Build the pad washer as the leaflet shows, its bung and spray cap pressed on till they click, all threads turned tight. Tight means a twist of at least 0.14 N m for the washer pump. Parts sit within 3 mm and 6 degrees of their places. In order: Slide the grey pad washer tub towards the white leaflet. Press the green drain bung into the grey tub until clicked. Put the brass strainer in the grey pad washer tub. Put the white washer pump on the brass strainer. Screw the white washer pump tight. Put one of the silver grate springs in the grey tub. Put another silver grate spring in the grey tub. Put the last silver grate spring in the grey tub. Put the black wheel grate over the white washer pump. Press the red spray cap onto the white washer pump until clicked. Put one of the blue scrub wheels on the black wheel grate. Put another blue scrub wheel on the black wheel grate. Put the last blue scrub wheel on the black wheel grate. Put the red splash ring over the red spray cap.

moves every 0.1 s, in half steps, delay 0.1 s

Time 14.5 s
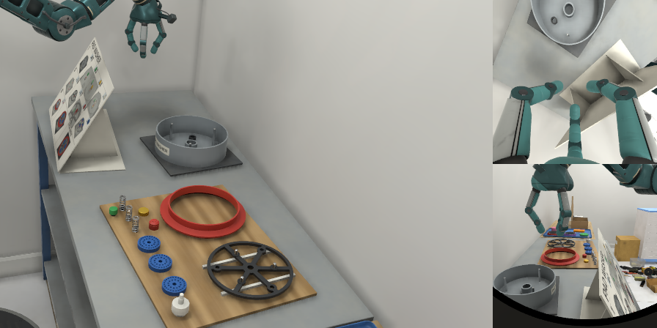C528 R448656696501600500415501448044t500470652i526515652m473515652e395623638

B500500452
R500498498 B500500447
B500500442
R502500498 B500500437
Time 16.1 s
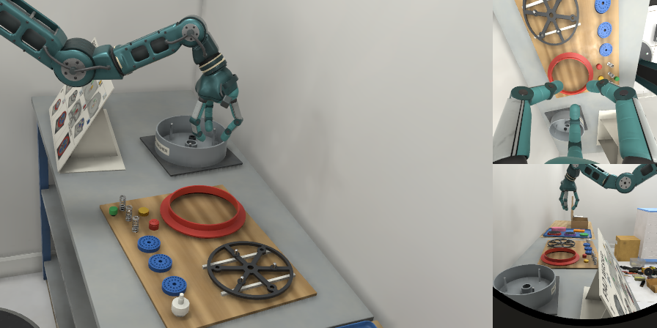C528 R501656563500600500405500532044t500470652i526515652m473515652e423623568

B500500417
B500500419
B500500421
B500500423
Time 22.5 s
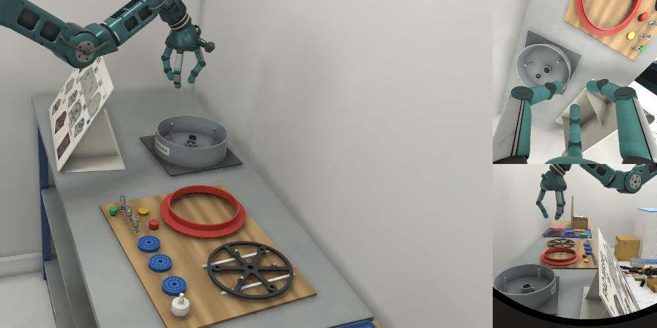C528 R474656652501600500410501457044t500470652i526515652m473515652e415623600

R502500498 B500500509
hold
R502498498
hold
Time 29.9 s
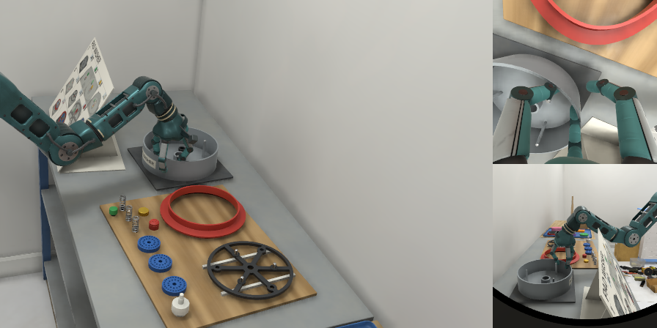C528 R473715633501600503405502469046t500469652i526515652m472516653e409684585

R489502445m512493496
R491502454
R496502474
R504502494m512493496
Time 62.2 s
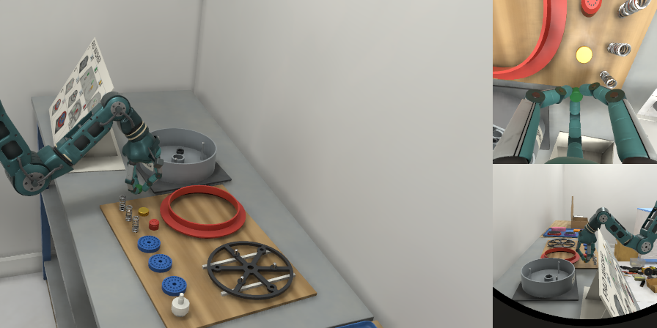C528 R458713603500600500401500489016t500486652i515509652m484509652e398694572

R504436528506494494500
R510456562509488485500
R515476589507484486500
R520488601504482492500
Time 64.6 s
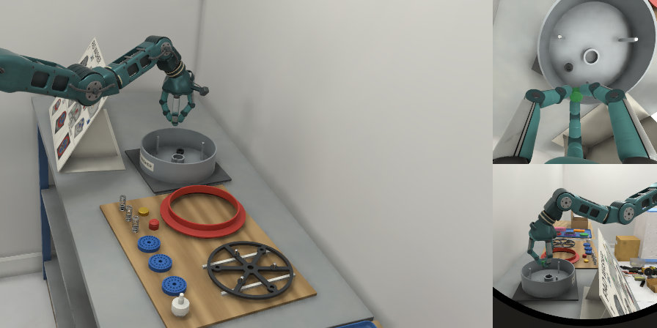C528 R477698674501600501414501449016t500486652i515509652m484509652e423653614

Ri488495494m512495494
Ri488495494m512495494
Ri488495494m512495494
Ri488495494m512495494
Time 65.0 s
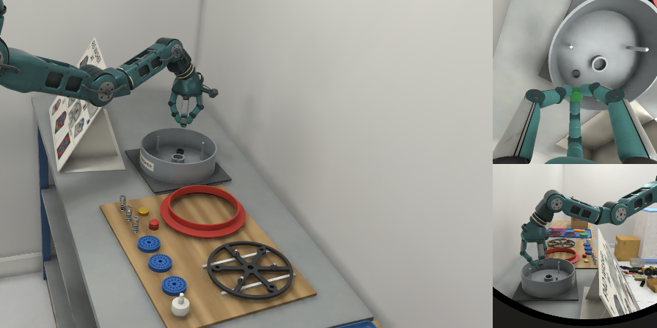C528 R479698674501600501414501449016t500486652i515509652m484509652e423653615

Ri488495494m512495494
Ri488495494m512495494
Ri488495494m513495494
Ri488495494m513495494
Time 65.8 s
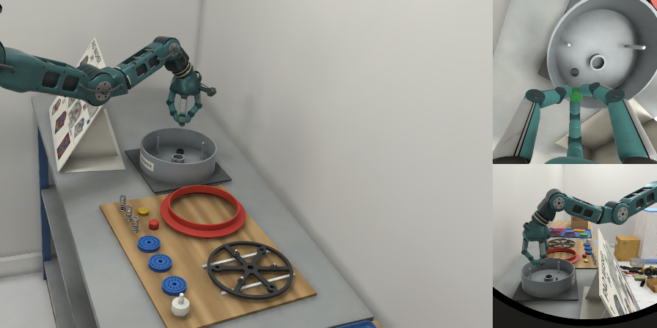C528 R479699675501600501414501449016t500486651i515509652m484509652e423653615

R500542500i488496494m513496494
R500552500498502500500i488496494m513496494
R500560500i488496494m513496494
R502558502498500502500i488496494m513496494
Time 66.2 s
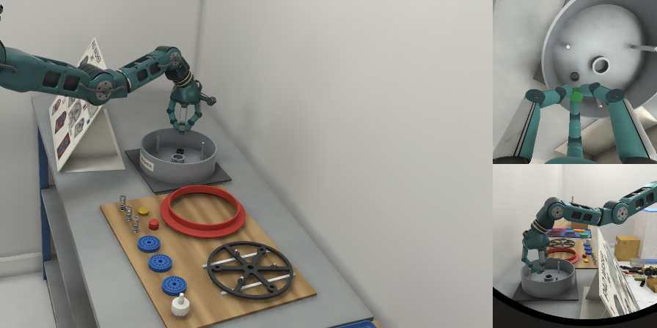C528 R480709674500600499413499450016t500486651i515509652m484509652e423653615

R502548502i488496494m513496494
R502534502i488496494m513496494
R500524500i488496494m513496494
R500512500i488496495m513496494
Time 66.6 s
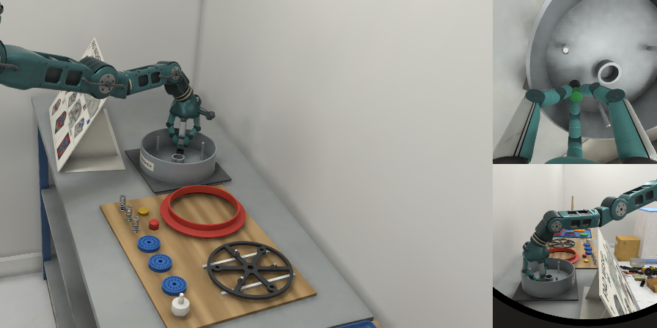C528 R480719675498600498413498450016t500486651i515509652m484509652e425647617

R500506500i488496495m513496494
Ri488496495m513496494
Ri487496494m513496494
Ri487496494m513496494
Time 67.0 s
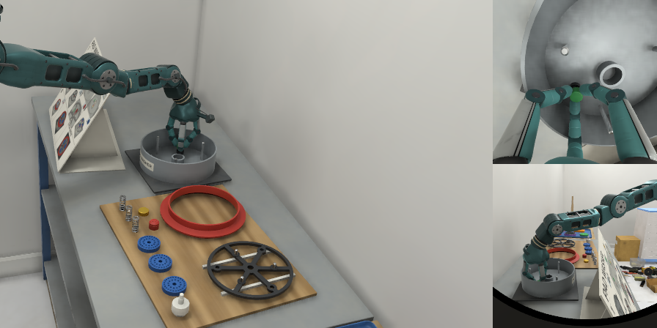C528 R480720675499600498413498450016t500486651i515509652m484509652e425646617

R500500500500502500500t500510495i485495493m516495493
R500506500502502502500t500519489i474488484m526488484
R500508498502500504500t500528481i464482472m536482472
Ri464482471m536482471
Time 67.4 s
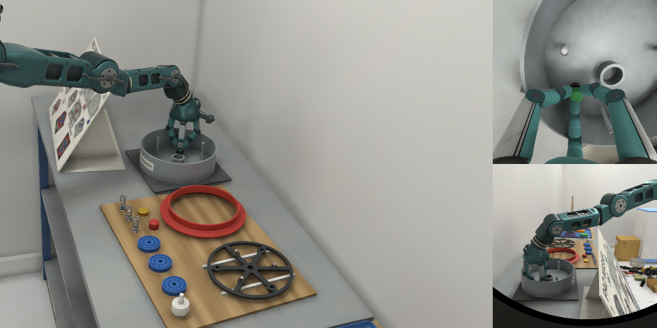C528 R480721675498600499413498451015t500487651i515508652m485509652e426644617

Ri465482472m536482472
Ri465483472m536483471
Ri465483472m536483471
Rt500529480i462481468m538481468
R498508498t500530478i460480465m540480465
R498512496t500531478i460480464m541480464
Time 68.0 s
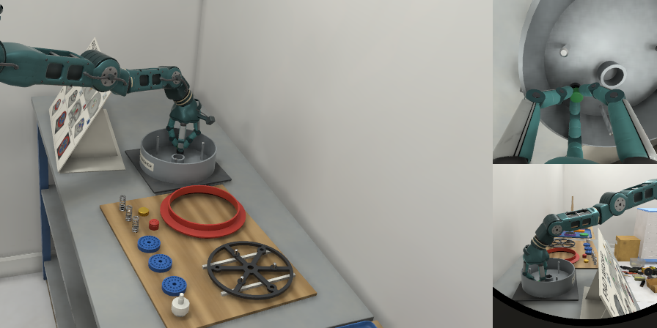C528 R480721675497600500413498450014t500488650i514508651m485509651e426644617

Ri460480464m541480464
Ri460480464m541480464
Ri460480464m541480463
Ri460480464m541480463
Ri460480464m541480463e500492500
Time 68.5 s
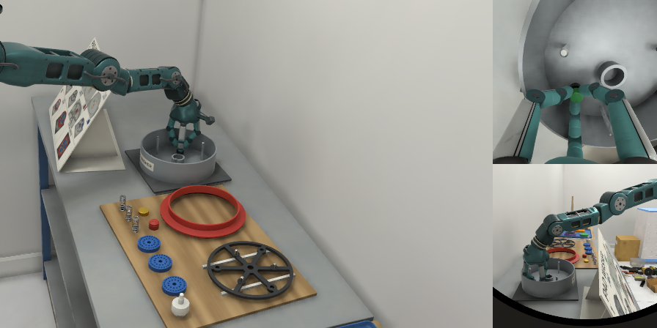C528 R480721675498600500413498450014t500488650i514508651m485509651e426644617

Ri460480464m541480464
R496512496i460480464m541480464
R496516496i460480464m541480463
R498518496i460480464m541480463e500510498
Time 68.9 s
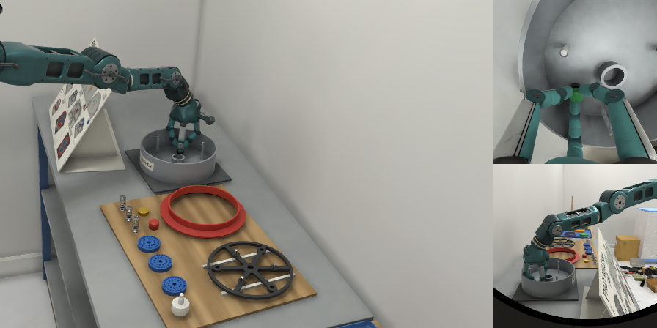C528 R480721675498600500413498450014t500488650i514508651m485509651e426643617

R498522496i460480464m541480463
R496524496i460480464m541480463
R496526496t500530478i459480464m541480463e500512498
R496530496i459480464m541480463e500512500
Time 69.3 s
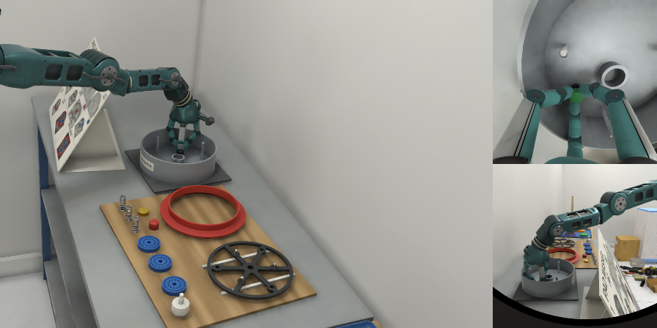C528 R480722675498600501413499451013t500488650i514508651m485508651e426644618

R496532496
R496534496
hold
R506508508498500502500
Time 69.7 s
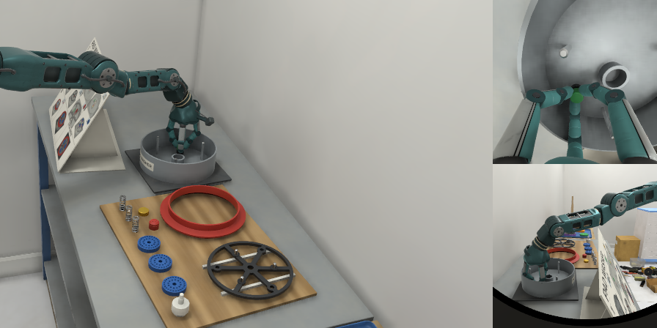C528 R480722675500600502413501451013t500488650i514508651m485508651e426646617

hold
hold
hold
hold
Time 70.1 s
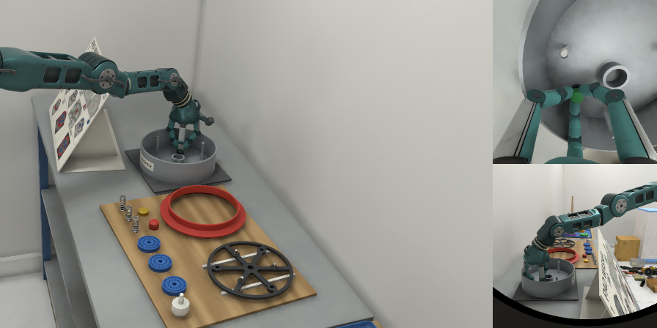C528 R480722675500600502413501452013t500489650i515508651m485509651e426646617

Rm539478464e500490500
Re504482502
hold
Re504482502
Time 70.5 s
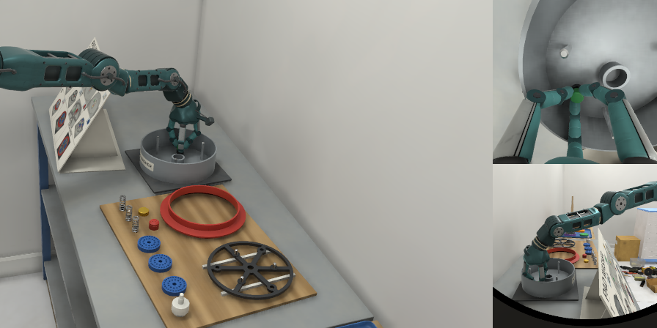C528 R480722675500600502413501452013t500489650i515508651m485509651e427644618

Ri461478464m539478465
hold
Re502492502
hold
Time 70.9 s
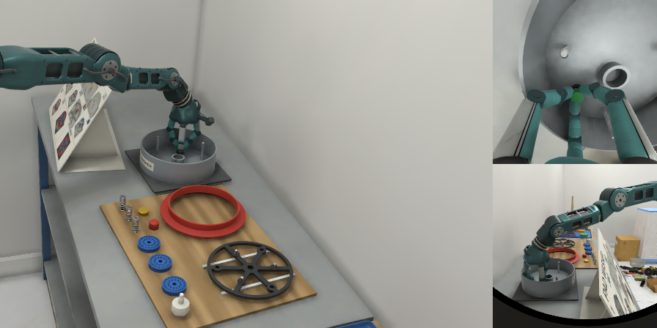C528 R480722675500600502413501452013t500489650i514508651m485509651e428639619

hold
hold
R506510508e500514498
hold
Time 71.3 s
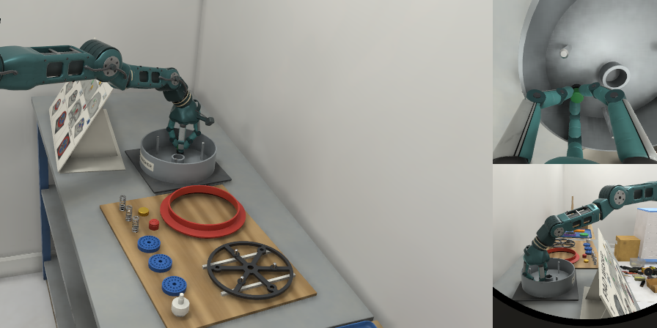C528 R480722675500600502412501452013t500489650i515508651m485509651e428639620

hold
Rt500529479i462478466m538478466
hold
hold
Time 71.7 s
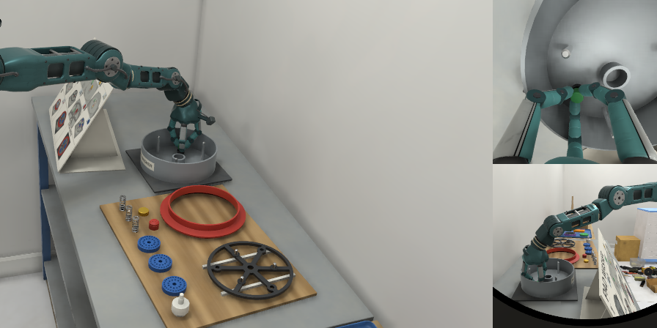C528 R481721676500600502413501451013t500488650i514508651m485509651e428639619

R500510502
R500498502e498500498
R500480502e498484498
R500460500e500460500
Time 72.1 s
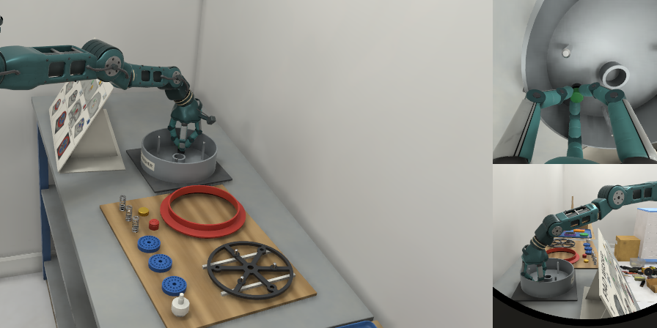C528 R481719677499600501413500451014t500488650i514508651m485509651e428637619

R498448496e500448502
R498444496e500448502
R498450498e500454500
R500462500e500462500
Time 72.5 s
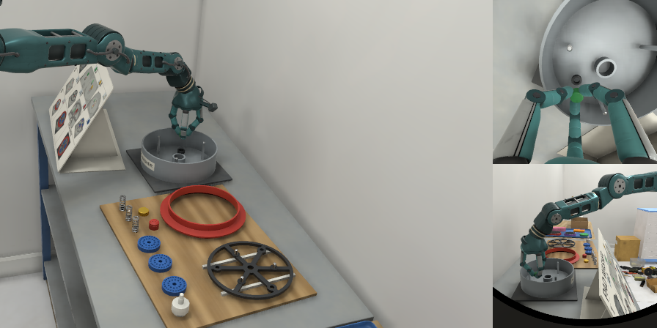C528 R481708676499600501413499451014t500488650i514508651m485509651e428625620

R500480502e498482498
R500496500e500496498
hold
hold
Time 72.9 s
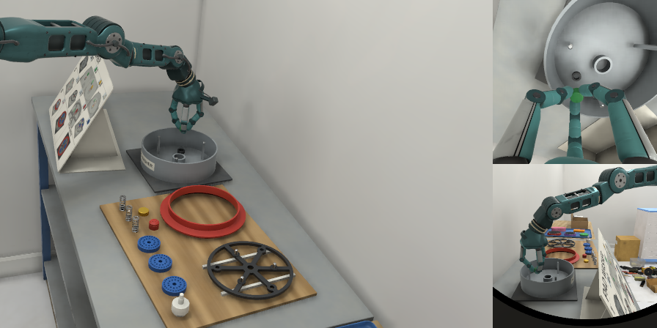C528 R481706676499600501413499451014t500488650i514508651m485509651e428623619

hold
hold
hold
R502500502
R504500502
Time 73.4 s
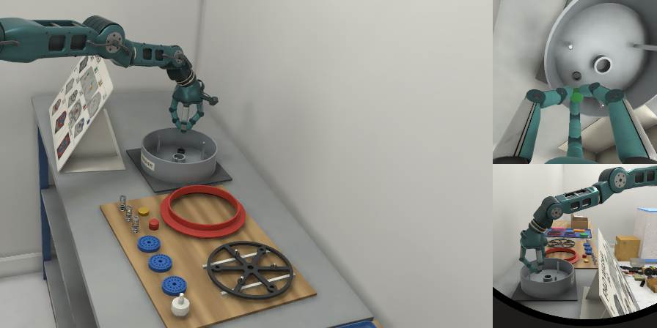C528 R481705676499600501413499451014t500488650i514508651m485509651e428624619

R504500502
R506500504502502498500e496532494
R506500504e491540488
R502498500502500498500e491550486
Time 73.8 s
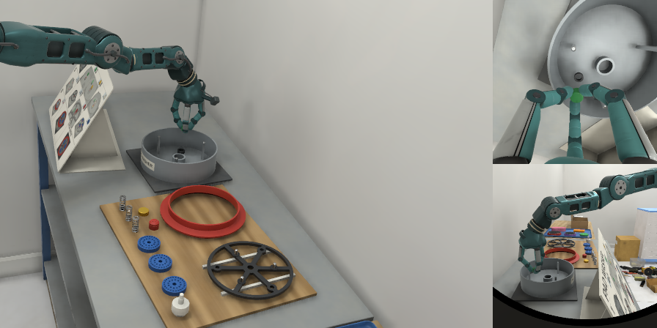C528 R482705677500600502412501452014t500488650i514508651m485509651e427631618

R498498498504500500500e489552485
R494496494504500500500
R494496492502498500500
R492496492502498500500
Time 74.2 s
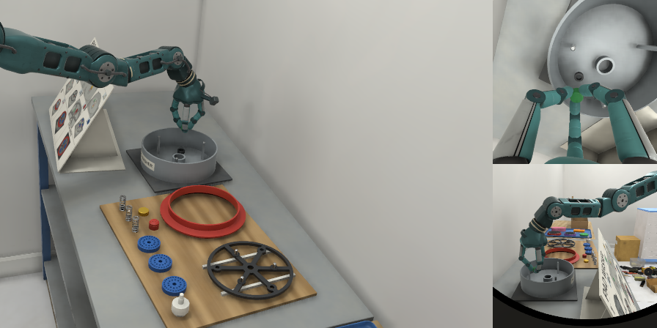C528 R481705676500600504413502451013t500488650i514508651m485509651e424643614

R492496492
R494498494502498500500
R496498496
hold
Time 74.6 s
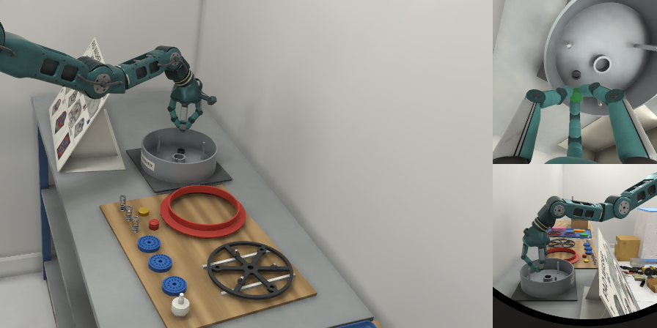C528 R480704675500600506413503450013t500488650i514508651m485509651e422648612

R500500500
hold
hold
R500498500
Re500504500
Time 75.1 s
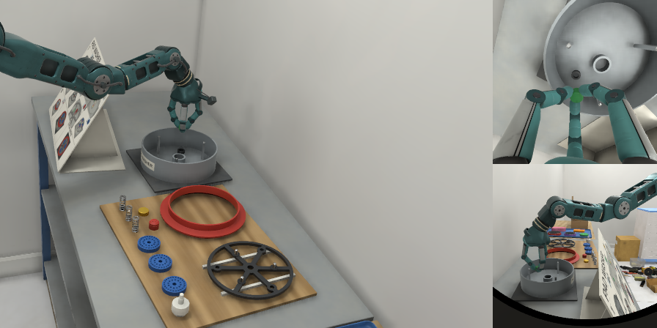C528 R480704675500600506413503450013t500488650i514508651m485509651e423648612

Re500512500
Re502520502
R500498500e502526502
Re502528502
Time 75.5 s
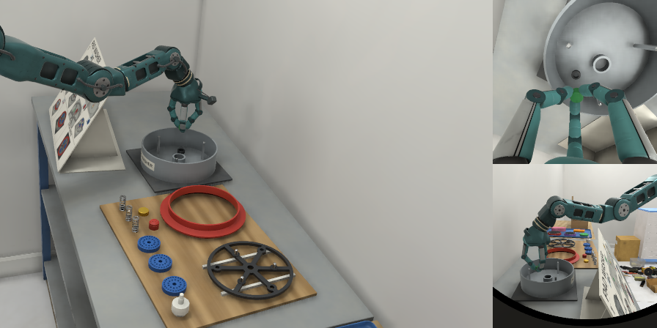C528 R480704675500600506413503450013t500488650i514508651m485509651e423652612

Re502528504
Re504528504
Re504528504
R500500500e504526506
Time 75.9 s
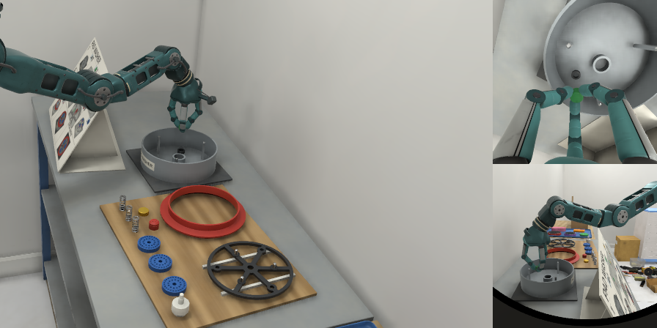C528 R480704675500600506413503450013t500488650i514508651m485509651e423659613

Re504522504
Re504518504
Re502514504
hold
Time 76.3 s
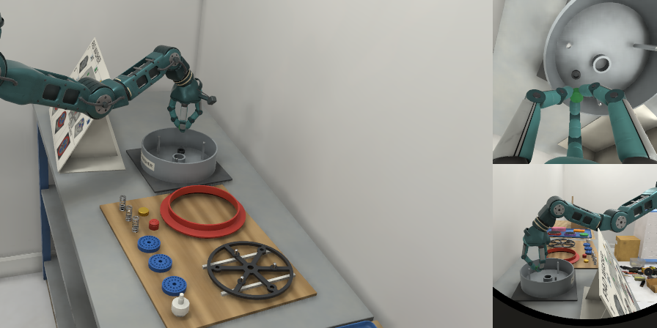C528 R480704675500600506413503450013t500488650i514508651m485509651e424663614

R500500500
hold
hold
R500504500e500504500
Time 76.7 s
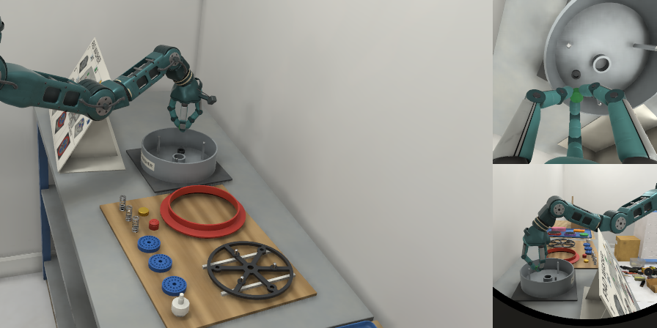C528 R480704675500600506413503450013t500488650i514508651m485509651e424663614

R500512500e500512500
R500522500e500524500
R500530500e500532500
R500526500e502528500
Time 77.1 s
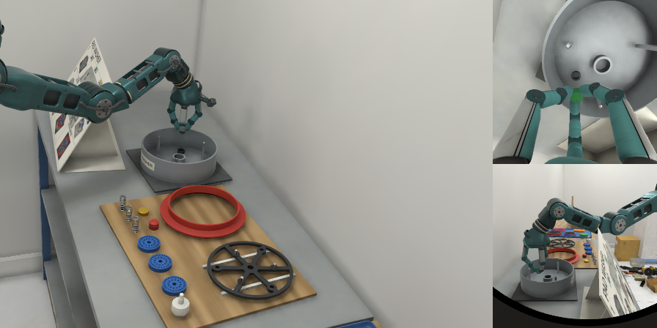C528 R480708675500600506413503450013t500488650i514508651m485509651e424668614

R500512500
hold
hold
hold
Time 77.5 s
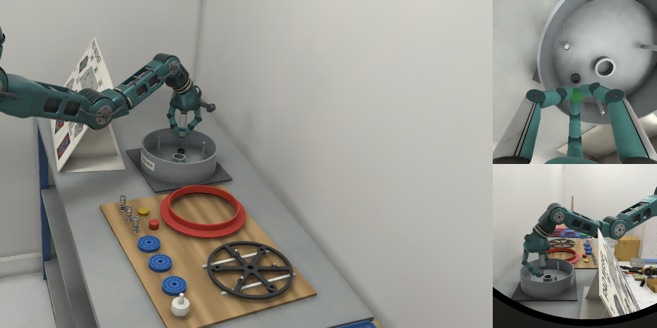C528 R480710675500600506413503450013t500488650i514508651m485509651e424669614

hold
R504518500498504500500
R506534502498508502500
R504540502498506502500
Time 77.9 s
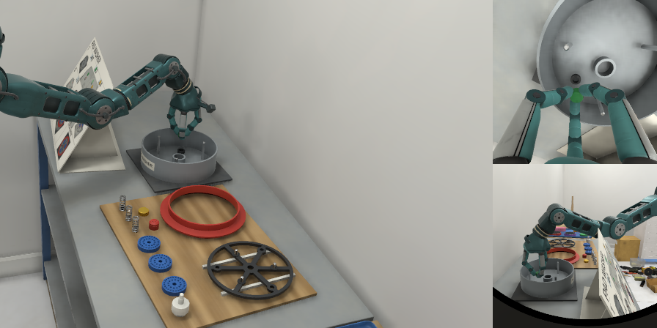C528 R480713675500600505412502452013t500488650i514508651m485509651e424669614

R504540500498504500500
R502532500
R500518500
R500508500
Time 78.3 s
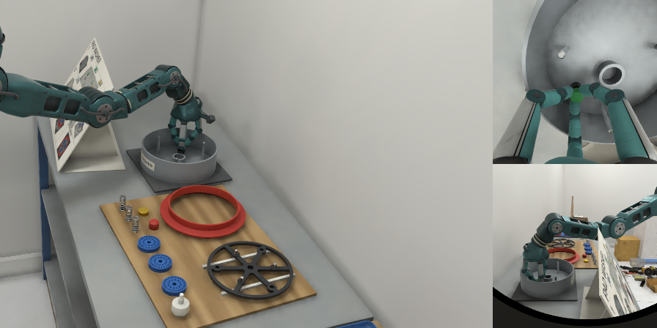C528 R481720675499600504411501454013t500488650i514508651m485509651e424669614

hold
hold
R500500500
R500508500
R500516500502502502500
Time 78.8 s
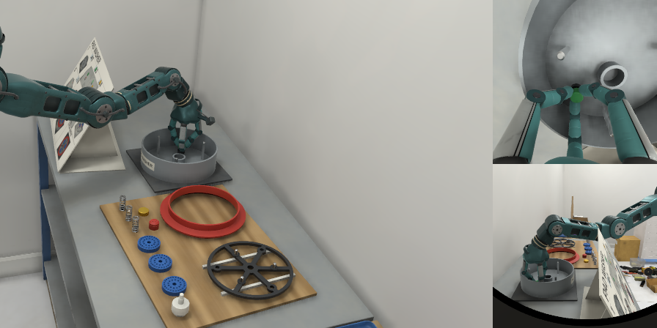C528 R481721675500600504411502454013t500488650i514508651m485509651e424669614

R500520500
R500528500t500530478i462477465m538477465
R500534500
R500538500
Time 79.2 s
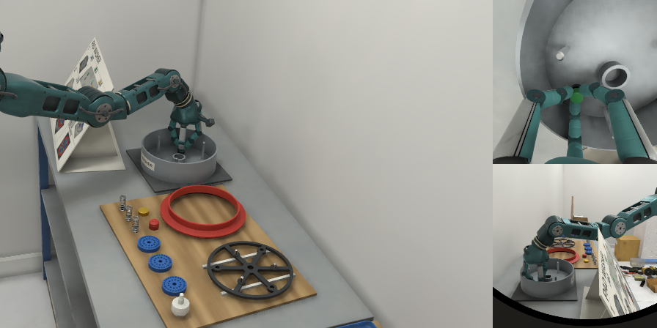C528 R481722676500600506411502455013t500489650i514508651m485509651e424668614

R502540500
R500542500
R500544500
R502544500t500530478i461478464m539477464
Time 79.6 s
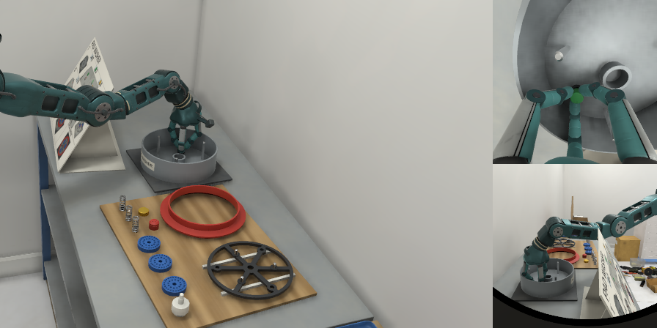C528 R481723676500600506411503455013t500489650i514508650m485509651e424668614

hold
hold
R498520496t500516491i478487486m523487486
R496504496t500500501i499500500m501500500
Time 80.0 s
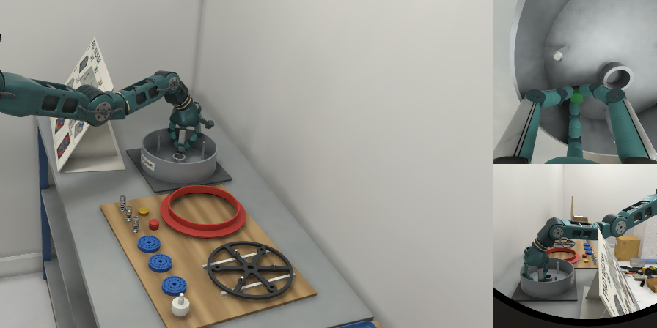C528 R481723676500600506411503455013t500488650i514508650m485509651e424668614

R498502496t500499500i501500500m499500500
R498500496i501500500
R498488496t500499499i501500500m499500500
R498470498t500499499i502501500m499501500
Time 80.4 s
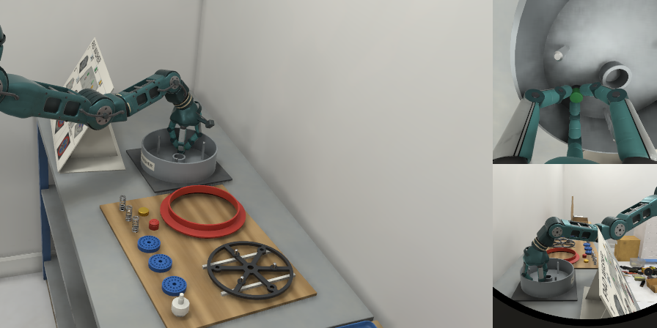C528 R481722675499600505411501455019t500485651i516509651m483510652e424670614

R500446500m499501499
R500430500500498500500t500497499i501500500
R502426496498494502500t500495501i501501501m499500500
R503432488494492506500t500495502m499501501
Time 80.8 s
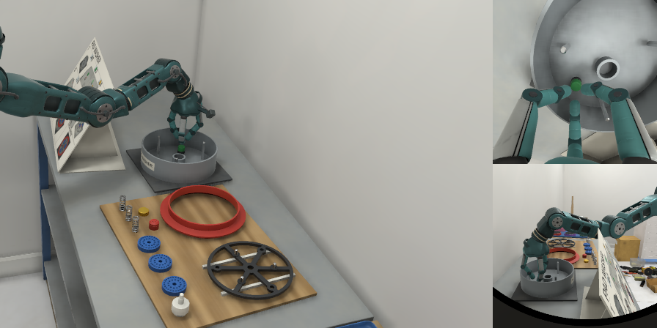C528 R480710675499600505411501454022t500483650i517510651m482511651e425666615

R504446468487492511500t500496502i502501501
R499464446483494513500t500497501
R486482433486510509500
R474496427490528503500
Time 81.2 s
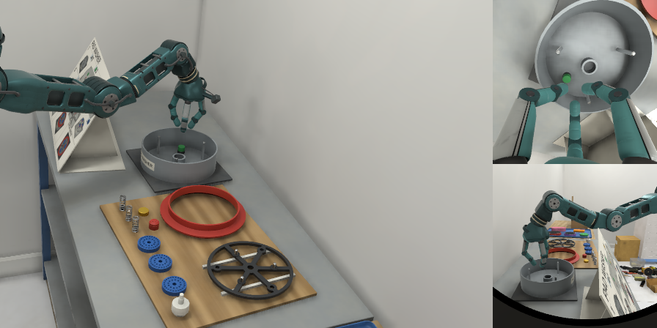C528 R480700666492600495413490451027t500478652i519511652m481511652e428664613

R467504424494536498500
R467508424498532494500
R480510433504516492500
R495512448505498490500
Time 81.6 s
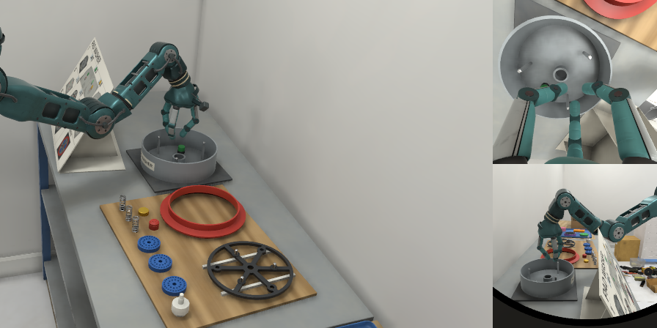C528 R474700650493600495404492472028t500477652i519511652m481511652e423680606

R504510466506490492500
R505506484504490496500
R502502496502494498500
hold
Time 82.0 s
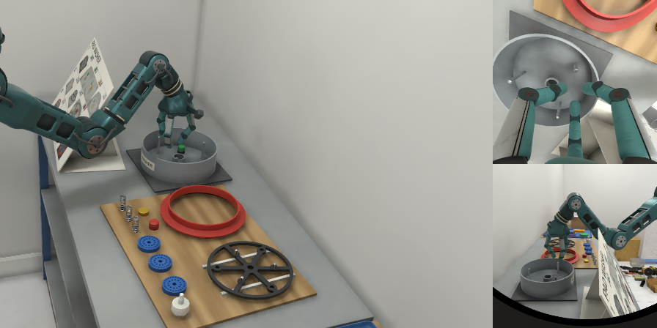C528 R475702644499600499406499466028t500477652i519511652m481511652e422685602

hold
hold
R502498500
R500490500e502488502
R500474500e500474500
